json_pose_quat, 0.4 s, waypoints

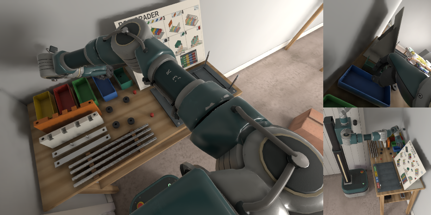R 650 -67 72, 15 -22 -96, 3 -97 23, 13, tips 15 33 125, 24 61 126, 6 61 126, -10 40 66, -21 39 59. Base. Head -32 59. Camera 113 -37 564, 44 -28 -85, -53 -85 0
{"arm": {"position": [0.650, -0.067, 0.072], "rotation": [0.112, 0.991, 0.022, 0.072], "gripper": 0.013, "thumb": [0.015, 0.033, 0.125], "index": [0.024, 0.061, 0.126], "middle": [0.006, 0.061, 0.126], "ring": [-0.010, 0.040, 0.066], "little": [-0.021, 0.039, 0.059]}, "base": [0.000, 0.000, 0.000], "head": [-0.559, 1.022]}

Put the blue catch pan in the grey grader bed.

{"arm": {"position": [0.650, -0.066, 0.068], "rotation": [0.114, 0.991, 0.015, 0.073], "ring": [-0.010, 0.040, 0.065]}}
